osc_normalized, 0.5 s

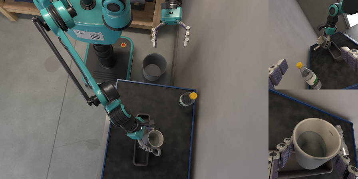R 667 444 147, 34 59 -73, 93 -11 34, 75. L 270 457 323, 99 6 -14, 1 -95 -31, 116. Camera 616 357 1067, -19 -3 -98, -14 99 0

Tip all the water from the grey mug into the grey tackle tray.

[0.291, -0.380, -0.068, -0.219, -0.157, 0.205, -0.13, 0.001, 0.000, 0.000, 0.000, 0.000, 0.000, -1.00]
